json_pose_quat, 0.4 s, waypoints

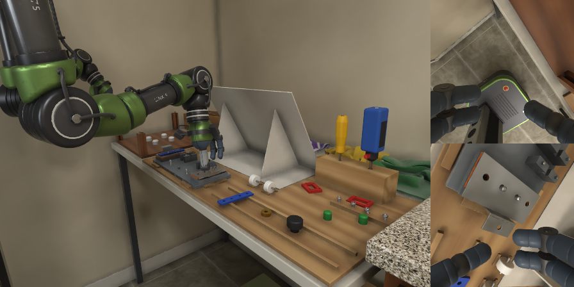R 482 -125 82, 44 14 -89, 69 57 44, 20, tips 0 -19 129, 12 18 131, -12 18 131. L 326 423 159, 0 0 -100, 75 -66 0, 40, tips 0 29 129, 12 -28 131, -12 -28 131. Base. Camera 44 -775 366, 54 80 -28, 82 -57 -5
{"right": {"position": [0.482, -0.125, 0.082], "rotation": [0.172, 0.430, 0.870, 0.165], "gripper": 0.020, "thumb": [0.000, -0.019, 0.129], "index": [0.012, 0.018, 0.131], "middle": [-0.012, 0.018, 0.131]}, "left": {"position": [0.326, 0.423, 0.159], "rotation": [0.000, 0.911, 0.413, -0.002], "gripper": 0.040, "thumb": [0.000, 0.029, 0.129], "index": [0.012, -0.028, 0.131], "middle": [-0.012, -0.028, 0.131]}, "base": [0.000, 0.000, 0.000]}

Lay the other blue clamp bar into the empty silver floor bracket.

{"right": {"position": [0.490, -0.207, 0.080], "rotation": [0.122, 0.168, 0.977, 0.043], "index": [0.012, 0.019, 0.131], "middle": [-0.012, 0.018, 0.130]}, "left": {"middle": [-0.012, -0.027, 0.131]}}
